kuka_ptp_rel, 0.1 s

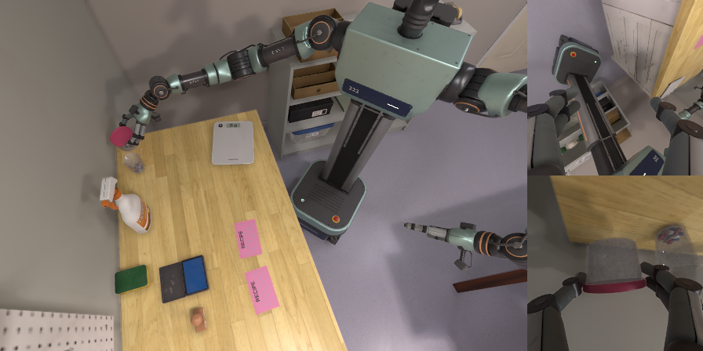R joints 31 53 47 -120 39 69, 634 -747 85, 77 -28 -57, 34 94 0, 77, tips 0 -48 145, 12 42 147, -12 50 147. L joints -34 121 105 -19 58 -78, 399 316 126, -14 -64 -75, 48 -71 52, 100, tips 0 59 146, 12 -58 146, -12 -58 146. Torso joints 743. Camera 882 46 907, -42 -26 -87, -55 84 1

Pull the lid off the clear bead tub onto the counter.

R: PTP_REL {A1 -2.32, A2 1.13, A3 2.67, A4 1.43, A5 -0.33, A6 1.30}
R: GRIP(61.6)
L: PTP_REL {A1 0.91, A2 -1.42, A3 0.21, A4 -1.18, A5 0.18, A6 0.95}
L: GRIP(100.0)
